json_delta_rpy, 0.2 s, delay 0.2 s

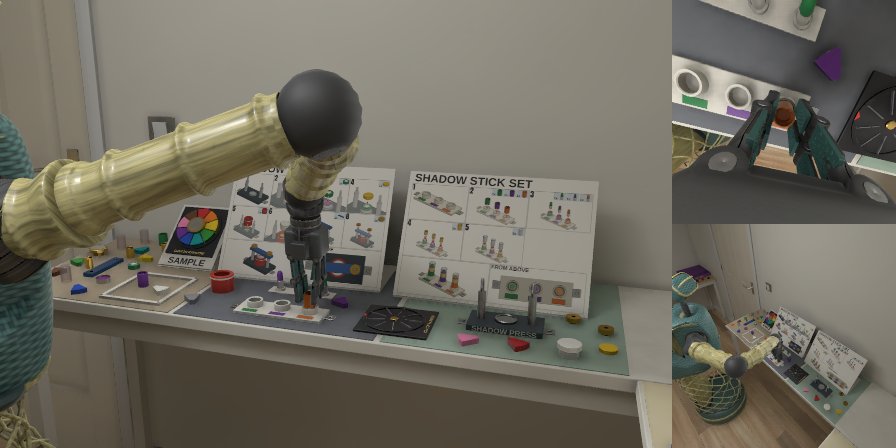R 643 -269 55, 8 5 -100, 44 -90 -1, 23. Base. Camera -273 -1293 584, 67 69 -27, 71 -70 -1

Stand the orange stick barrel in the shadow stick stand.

{"arm": {"position": {"x": -0.2, "y": 0.8, "z": -4.6}, "grip": 0.16}}
